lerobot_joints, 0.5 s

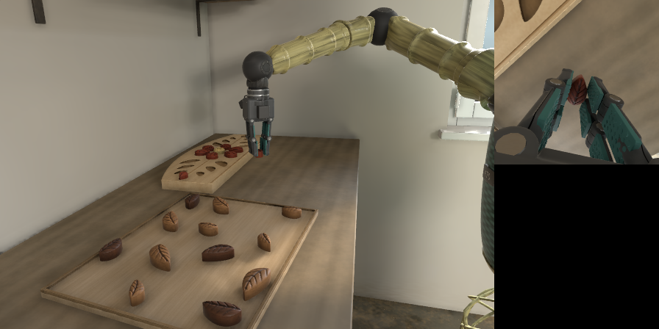R joints 125 50 52 108 109 75 105, 712 -274 91, 0 1 -100, -84 -54 -1, 21. Torso joints 478. Base. Camera 465 766 362, 25 -92 -29, -97 -26 -2
{"j1.pos": 125.2, "j2.pos": 49.9, "j3.pos": 52.4, "j4.pos": 107.7, "j5.pos": 109.2, "j6.pos": 74.7, "j7.pos": 105.0, "grip.pos": 19, "t1.pos": 477.9, "forward.pos": 0.0, "left.pos": 0.0, "turn_left.pos": 0.0}

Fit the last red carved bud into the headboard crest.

{"j1.pos": 124.8, "j2.pos": 55.2, "j3.pos": 49.7, "j4.pos": 95.1, "j5.pos": 108.4, "j6.pos": 78.3, "j7.pos": 100.5, "grip.pos": 10, "t1.pos": 478.8, "forward.pos": 0.0, "left.pos": 0.0, "turn_left.pos": 0.0}
